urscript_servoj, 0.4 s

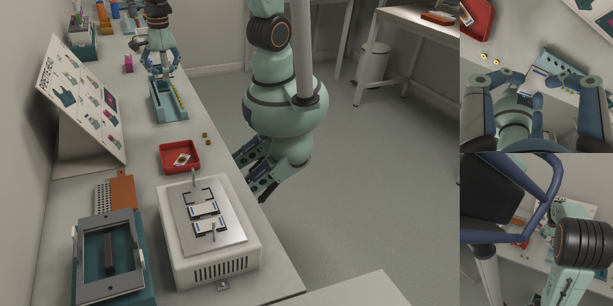R joints -27 0 117 -6 52 112, 328 166 168, 1 0 -100, 16 -99 0, 33, tips 0 -28 133, 18 14 131, -18 14 131. Torso joints 192. Base. Camera 280 1165 587, -12 -80 -59, -99 15 0
servoj([-0.4736, 0.0059, 2.0497, -0.1100, 0.9141, 1.9465])
rq_move(196)
set_thumb([0.000, -0.028, 0.133])
set_index([0.018, 0.014, 0.131])
set_middle([-0.018, 0.014, 0.131])
set_torso([0.192])
set_base([0.000, 0.000, 0.0000])

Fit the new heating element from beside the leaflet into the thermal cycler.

servoj([-0.4770, 0.0066, 2.0491, -0.1122, 0.9147, 1.9507])
rq_move(223)
set_thumb([0.000, -0.022, 0.130])
set_index([0.016, 0.009, 0.128])
set_middle([-0.016, 0.009, 0.128])
set_base([-0.004, 0.032, 0.0000])
